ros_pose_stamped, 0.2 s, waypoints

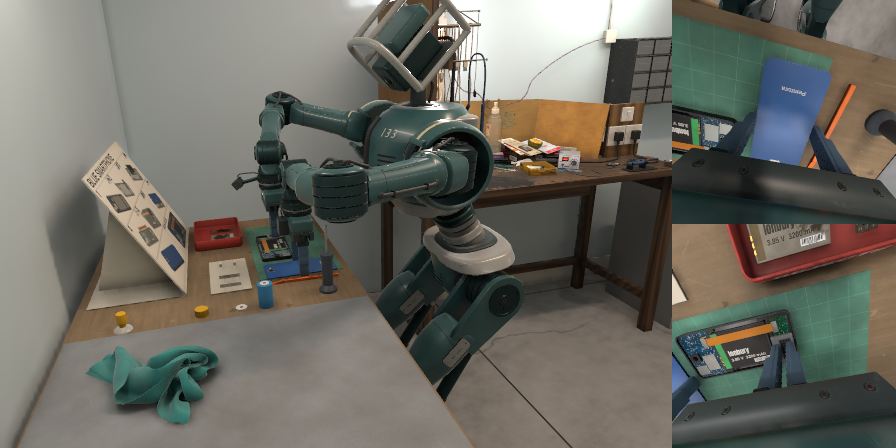R 376 -112 23, 1 0 -100, 1 -100 0, 8. L 344 87 12, 1 -1 -100, -3 100 -1, 75. Base. Camera 499 1144 480, -21 -92 -33, -97 24 -4
right_pose: {position: {x: 0.3761, y: -0.1119, z: 0.0230}, orientation: {x: 1.000, y: 0.003, z: 0.003, w: 0.001}}
right_gripper: {position: 0.0076}
left_pose: {position: {x: 0.3442, y: 0.0872, z: 0.0121}, orientation: {x: -0.014, y: 1.000, z: -0.003, w: 0.003}}
left_gripper: {position: 0.0745}
base: {forward: 0.0000, left: 0.0000, turn_left: 0.000}

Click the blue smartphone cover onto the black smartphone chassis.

right_pose: {position: {x: 0.3761, y: -0.1119, z: 0.0133}, orientation: {x: 1.000, y: 0.003, z: 0.003, w: 0.001}}
right_gripper: {position: 0.0088}
left_pose: {position: {x: 0.3446, y: 0.0874, z: 0.0119}, orientation: {x: -0.014, y: 1.000, z: -0.002, w: 0.003}}
left_gripper: {position: 0.0648}
base: {forward: -0.0001, left: 0.0001, turn_left: 0.000}
